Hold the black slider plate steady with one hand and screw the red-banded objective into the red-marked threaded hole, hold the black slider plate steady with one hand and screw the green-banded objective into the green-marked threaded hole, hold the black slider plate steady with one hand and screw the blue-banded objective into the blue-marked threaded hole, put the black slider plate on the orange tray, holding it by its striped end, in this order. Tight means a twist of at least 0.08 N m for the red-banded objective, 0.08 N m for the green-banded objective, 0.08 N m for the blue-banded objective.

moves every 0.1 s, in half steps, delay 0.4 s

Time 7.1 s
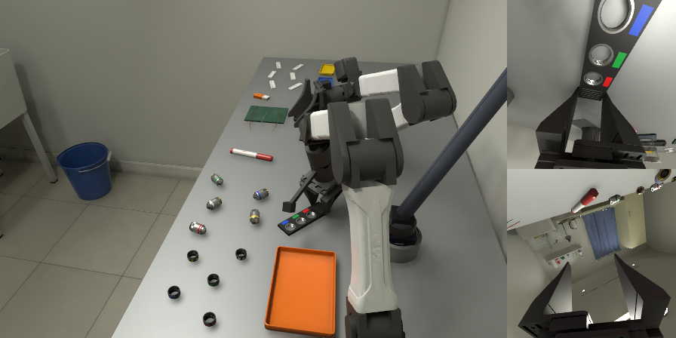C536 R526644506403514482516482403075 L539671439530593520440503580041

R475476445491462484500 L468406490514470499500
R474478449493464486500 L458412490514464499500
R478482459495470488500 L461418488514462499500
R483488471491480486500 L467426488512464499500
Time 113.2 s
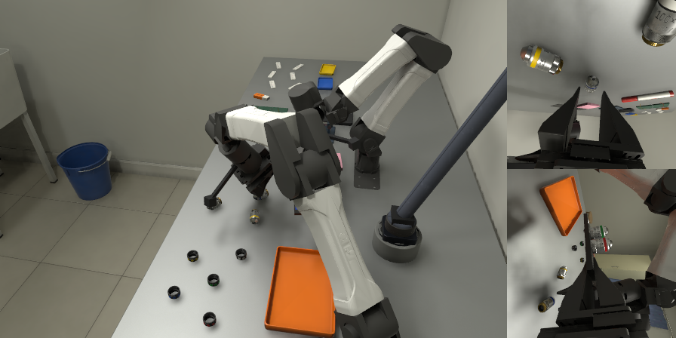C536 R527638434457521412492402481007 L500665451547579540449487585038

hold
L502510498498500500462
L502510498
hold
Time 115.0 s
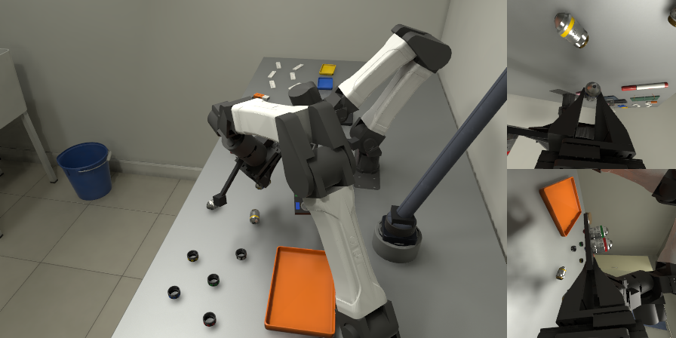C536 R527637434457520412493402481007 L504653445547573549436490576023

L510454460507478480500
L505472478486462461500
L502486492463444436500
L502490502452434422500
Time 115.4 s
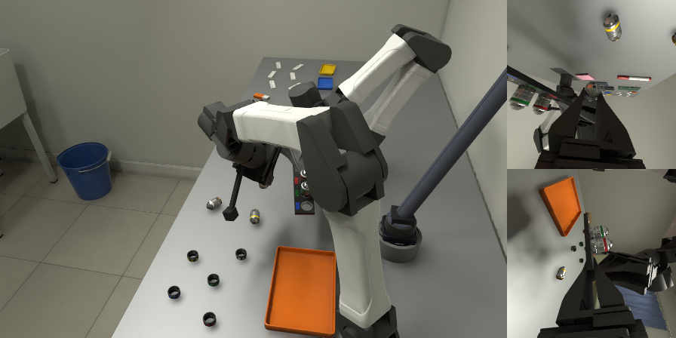C536 R527637434457520412493402481007 L506642432547562563420499560023

L500492504450430418500
L500494504448430415500
L498496504448430415500
L498496504450430418500
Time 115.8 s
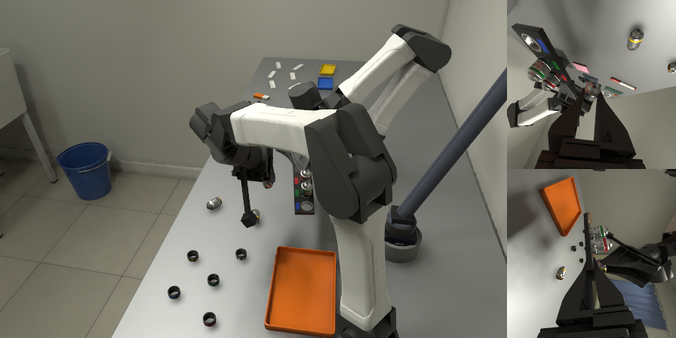C536 R527637434457520412493402481007 L507638428546558567411533532023

L500494502448430417500
L502494502448430415500
L502496502448430413500
L500500500448430413500
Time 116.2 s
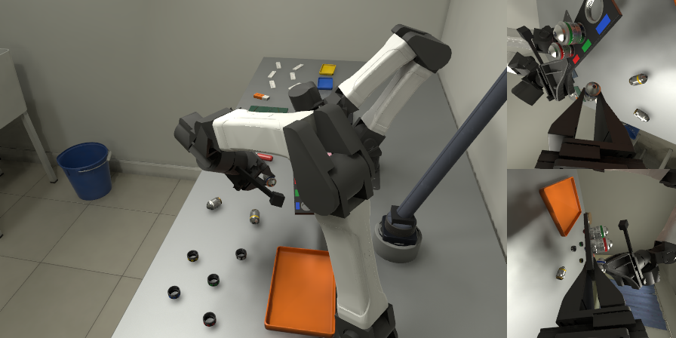C536 R527637434457520412493402481007 L507638429546558567443577472023

L500496500448430415500
L500490502450432419500
L502486500454436424500
L511486488471462447500
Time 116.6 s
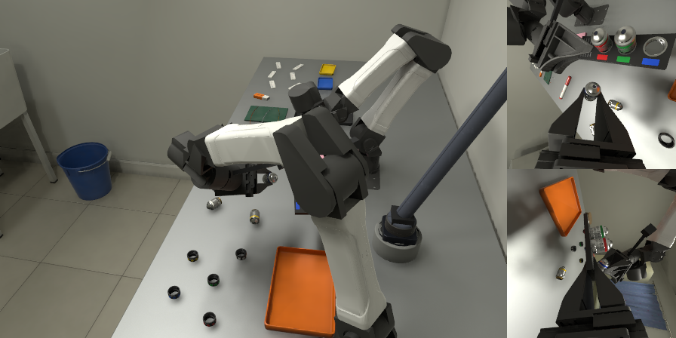C536 R527637434457520412493402481007 L507638429546558567513571431023

L521484471489492473500
L536478450505514486500
L551474432513520485500
L560472425519520483500
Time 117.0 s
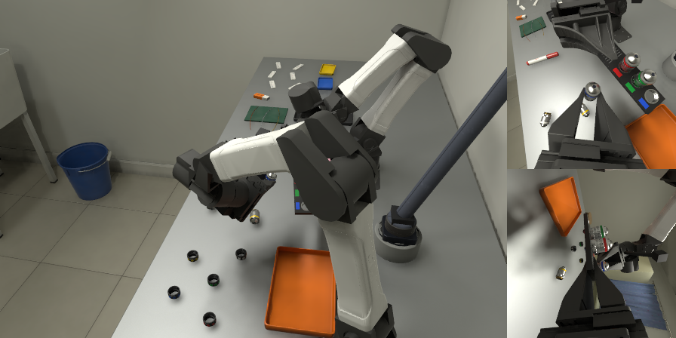C536 R527637434457520412493402481007 L507638428546558567571521432023

L557476431521518483500
L548486456519510487500
L537496480514504491500
L524502497
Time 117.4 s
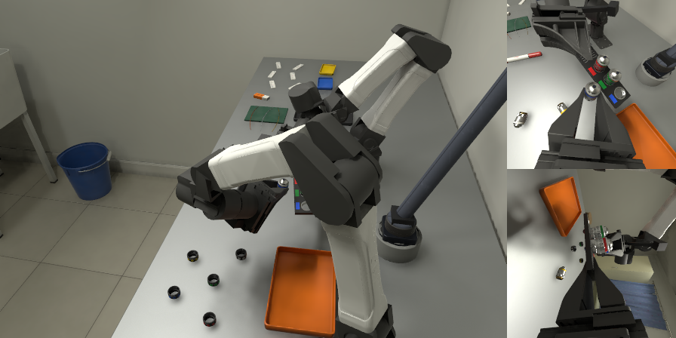C536 R527637434457520412493402481007 L515636417559551563567514427023

L514504507
hold
hold
hold
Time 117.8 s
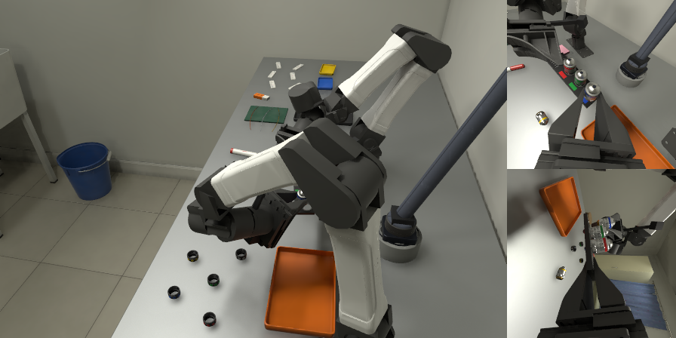C536 R527637434457520412493402481007 L524635409567541562562515423023

L502496502
L504498504504500498500
L506498506504500496500
L506500506506500494500
L504504506
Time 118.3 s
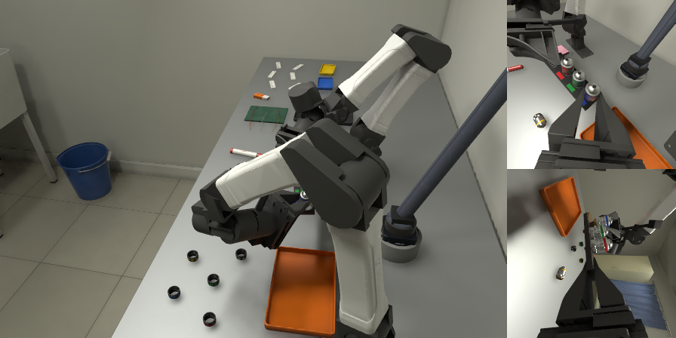C536 R527637434457520412493402481007 L525636410567541562562516423023

hold
L502498504
hold
hold
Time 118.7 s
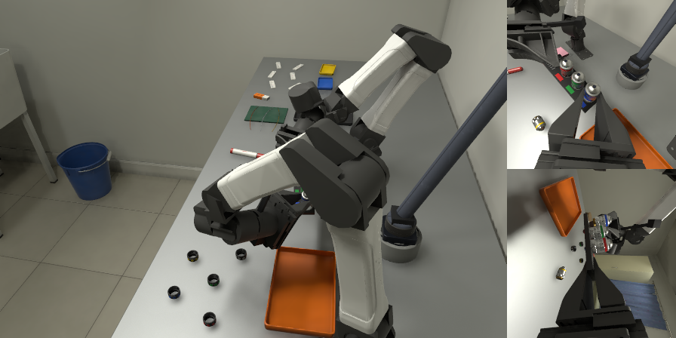C536 R527637434457520412493402481007 L526637411567538563562517423023

hold
L502500502
L502502504
L504504506504498496500
L504506506
L502506504
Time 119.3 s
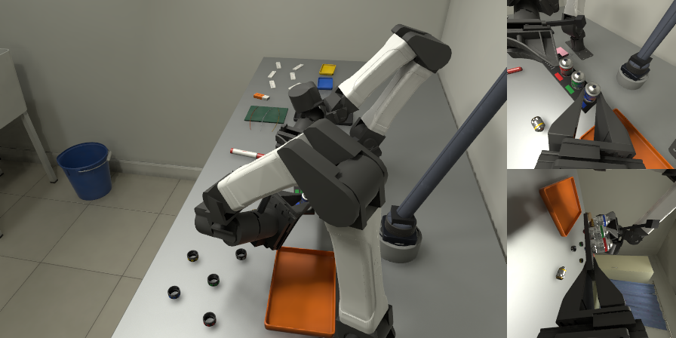C536 R527637434457520412493402481007 L526638411568538563562517423023

L500504504
hold
hold
hold
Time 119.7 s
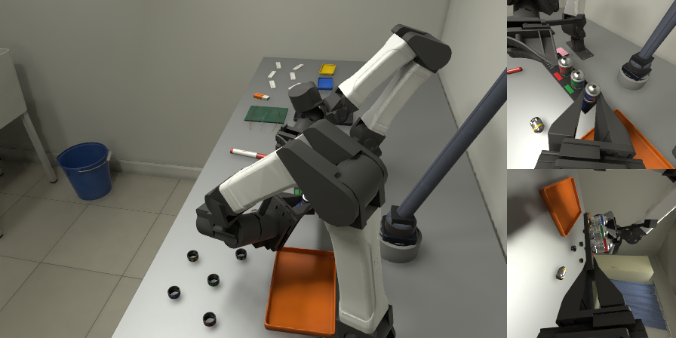C536 R527637434457520412493402481008 L526639411567537564562517424023

L500500504502498498510
L500500504502498498507
hold
hold
L502496500500500500500
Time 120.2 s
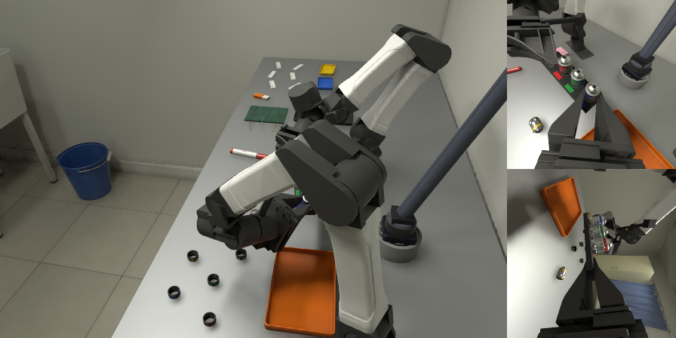C536 R527637434457520412492402481007 L526640412567537564563517424024

L502488498496500504500
L506486496490500510500
L506488496483498517500
L504492496477494521500
L504496496475490523500
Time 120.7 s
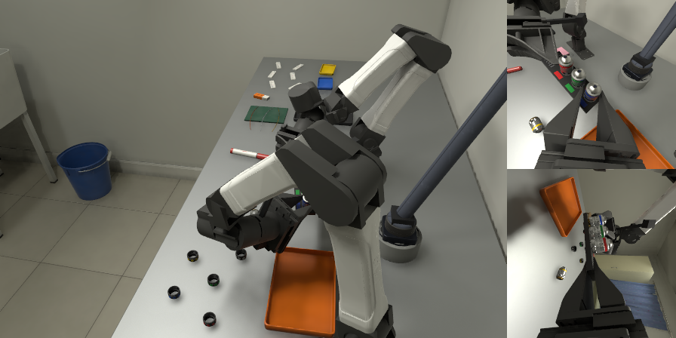C536 R527637434457520412492402481007 L526640412567537565563517425030

L502496498473488525500
L502496500473488527500
L500496500473488527500
L500496498473488527500
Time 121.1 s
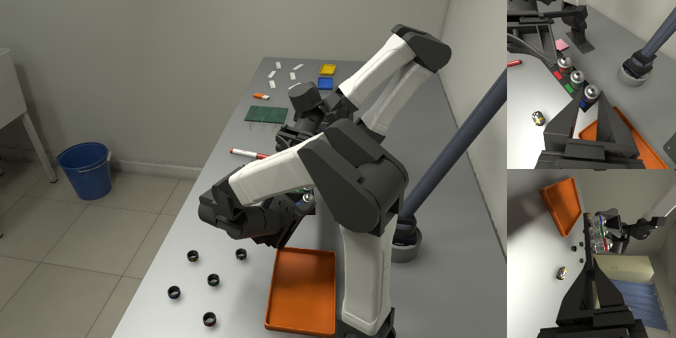C536 R527637434457521412492402481007 L527638411562550561563515424030

L500494498475488525500
L502494496473488525500
L502494496473488525500
L502494496473488525500
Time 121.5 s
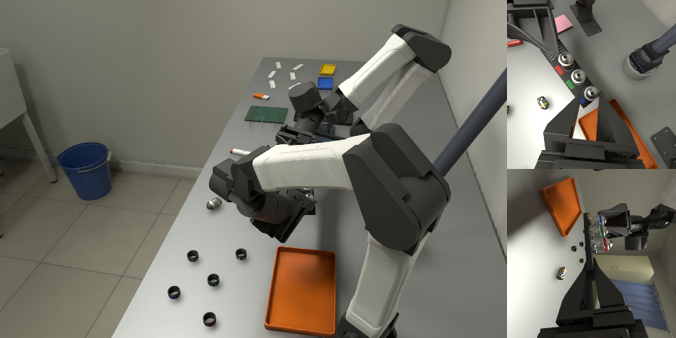C536 R527637434457521412492402481007 L527637411546570555567512427030

L500494498473488525500
L498494498473486525500
L498496496477488523500
L500498496481492517500
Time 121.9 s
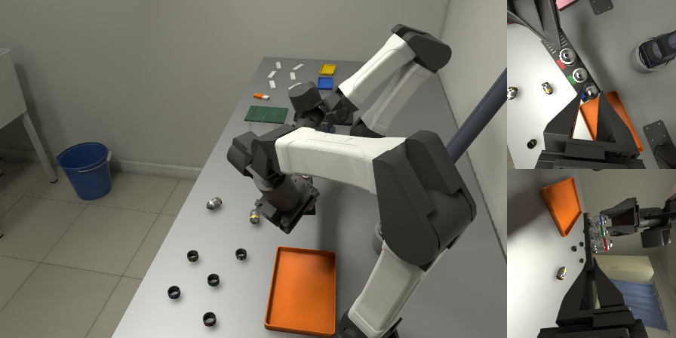C536 R527637434457521412492402481007 L527637410529585543571511430030

L502498498487494511500
hold
hold
hold
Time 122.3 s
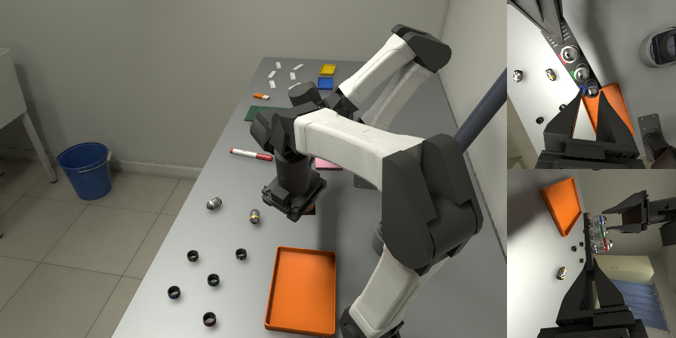C536 R527637434457521412492402481007 L527637410511595529575512435030

L502514502
L504528506
L504526504
L500512502498506502483
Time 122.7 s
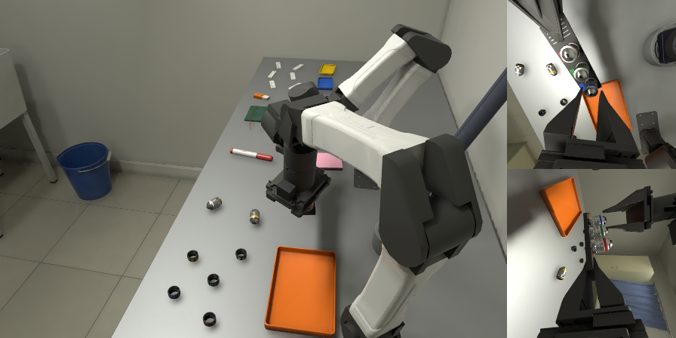C536 R527637434457521412492402481007 L527636410506597525576512436030

L498502500501544512500
L500500498505586520500
L500500498505610528500
L498498496505618530500
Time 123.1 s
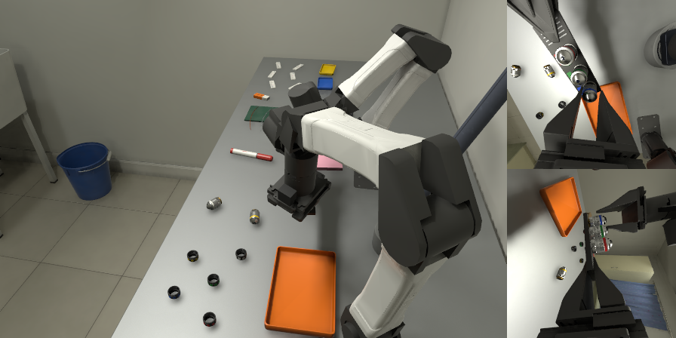C536 R527637434457521412492402481007 L528640410506597525576512436030

L494498496505618530500
L494500498507618530500
L494500498507616530500
L494500498505616530500
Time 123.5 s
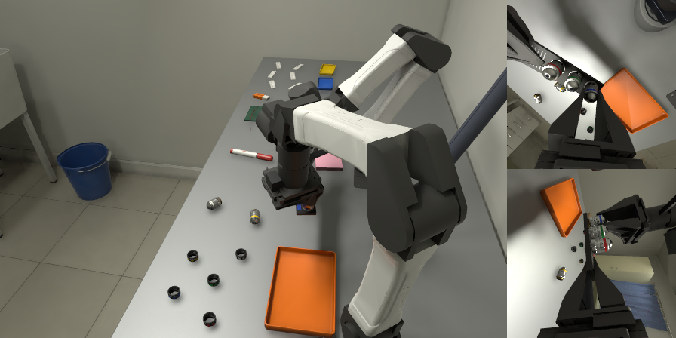C536 R527637434458520412493402481007 L528640410506597525526522406023

L494500498505618530500
L494500500507616530500
L494500500507616530500
L494498500507616530500
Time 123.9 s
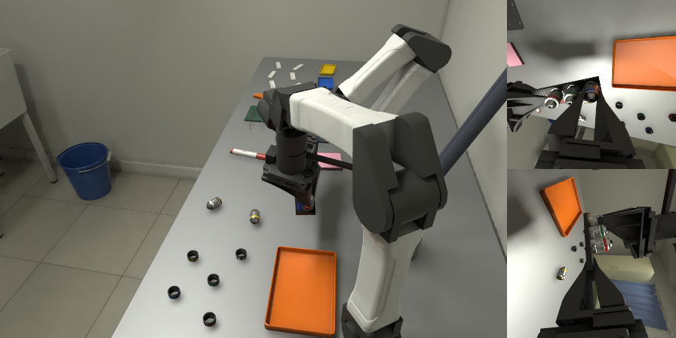C536 R527637434457521412492402481007 L527640409506597524446524419023

L494498502506618532500
L496498502506618532500
L496498502507618530500
L496498502507618530500
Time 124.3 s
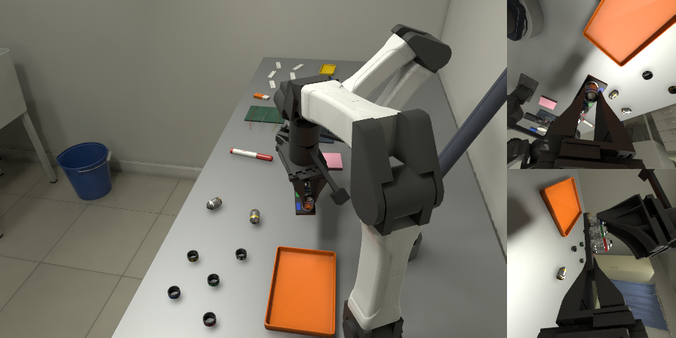C536 R527638434457521412492402481007 L527640409506597524402510485023

L498498502507618530500
L500498502507616530500
L498498502507616530500
L498498502507608526510
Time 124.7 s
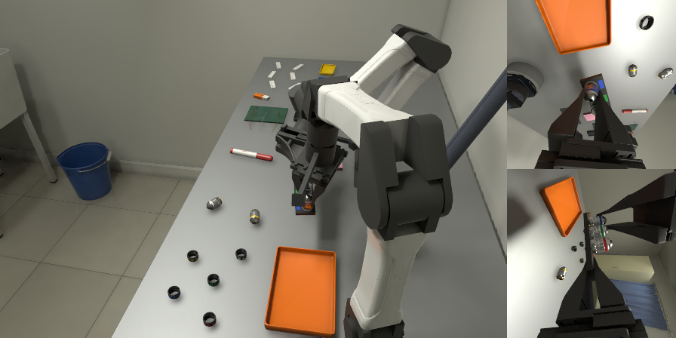C536 R527638434457521412492402481007 L526640409506597524421490561023

L502498502505576518508
L502498500504536508500
hold
hold
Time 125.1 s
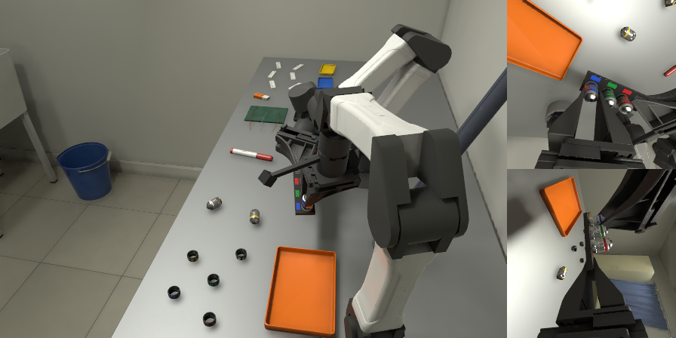C536 R527638434457521412492402481007 L525640410505597524491477597023

hold
hold
hold
L500490496498486496500
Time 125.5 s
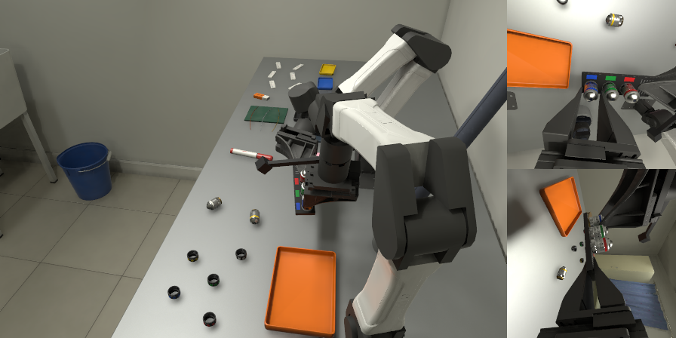C536 R527638434457521412492402481007 L525640410506597524516475595031

L498482492496466490500
L496482494495430482500
L500492496495402474500
L500500496493386470500
L504500496493384470500
L502498500491384472500
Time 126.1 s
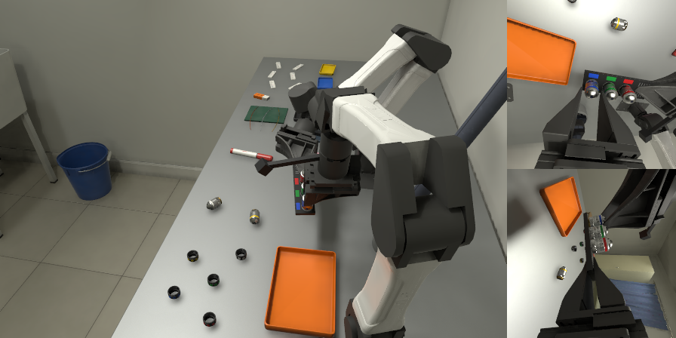C536 R527638434457521412492402481007 L525638409506597524501476597031

L502496500491384470500
L502498500493384470500
L504500498493382470500
L504500500491384470500
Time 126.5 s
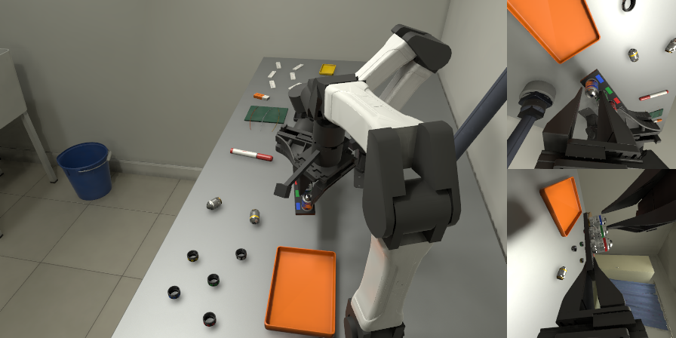C536 R527638434457521412492402481007 L526637408506597524429487569031

L504500502491384470500
L502498502493384470500
L502496502495384472500
L502498500493382470500
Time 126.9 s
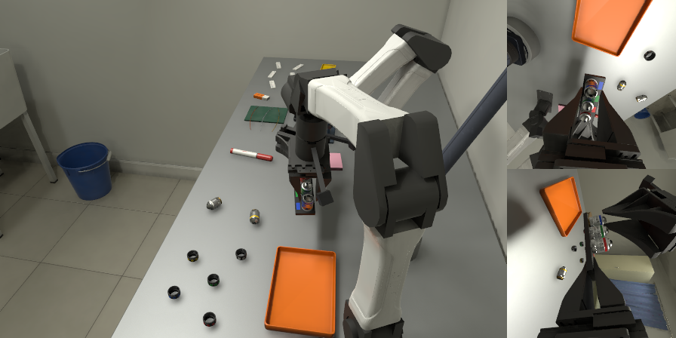C536 R527638434457521412492402481007 L526637408506597525400508496031

L504498502493384470500
L502496504495382470500
L502496504495384470500
L500496502495384470500
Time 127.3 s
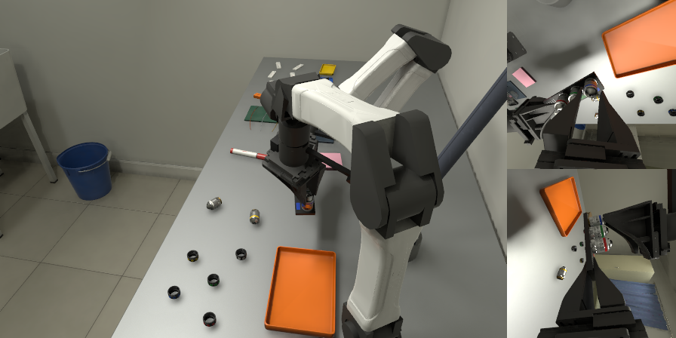C536 R527638434457521412492402481007 L526637408506597525437523426031

L500500504493390472500
L502512506495414478500
L500522508497440486500
L500518506498456490500
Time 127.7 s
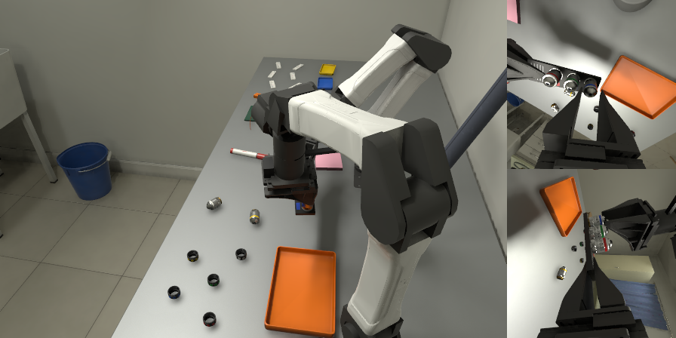C536 R527638434457521412492402481007 L527637409507597525515524404031

L500506504498472494482
L500500500502522506500
L500500498505574518500
L502500498507608528500
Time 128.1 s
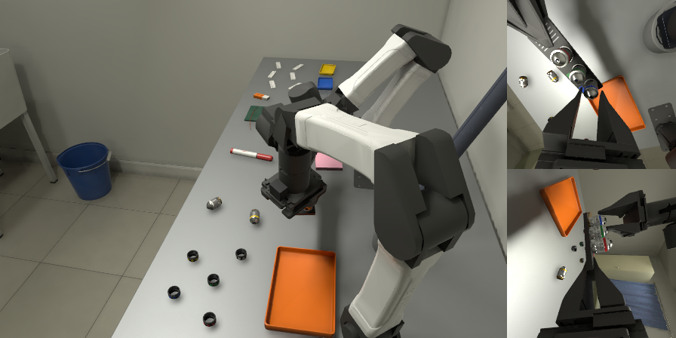C536 R527638434457521412492402481007 L527639410506597524566514426031

L502500498507616530500
L500500498507618530500
L500500498507618530500
L500500498507620530500
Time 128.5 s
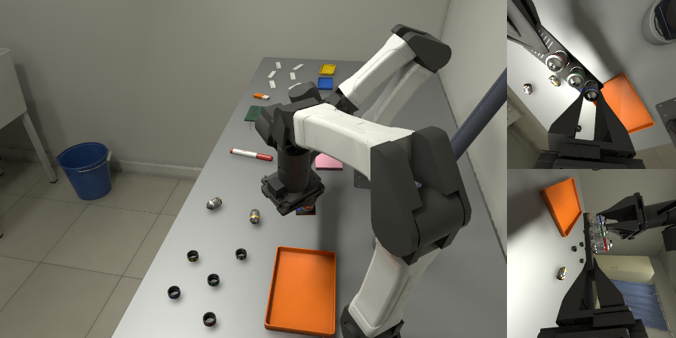C536 R527638434457521412492402481007 L527640410506597525545519413023

L498500498505618528500
L498500498505618528500
L498500498505618530500
L498500496507618530500
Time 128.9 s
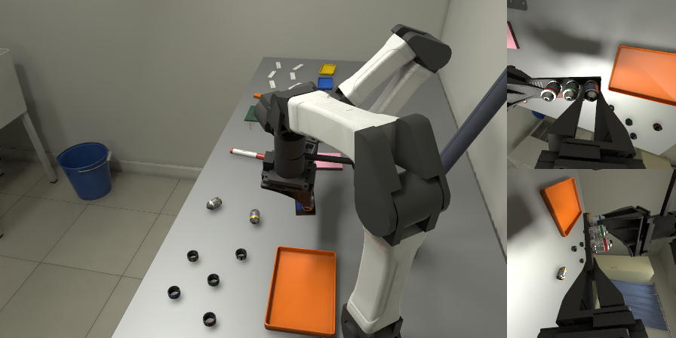C536 R527638434457521412492402481007 L527640410505597525464525410023

L498500496507616530500
L498500496505618530500
L498500496505618530500
L498500496505618530500
